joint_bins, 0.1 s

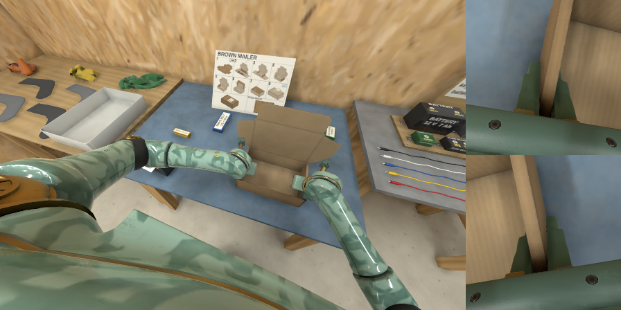R joints 23 17 -39 102 36 -97 68, 486 -126 25, 48 3 -88, 5 -100 -1, 9. L joints 53 31 -83 105 47 -94 109, 477 119 34, 52 3 -85, 5 -100 -1, 8. Torso joints 351. Base. Camera 129 28 599, 55 22 -80, 37 -93 0

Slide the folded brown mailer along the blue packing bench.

128 128 128 128 128 128 128 0 128 128 128 128 128 128 128 11 128 128 128 128
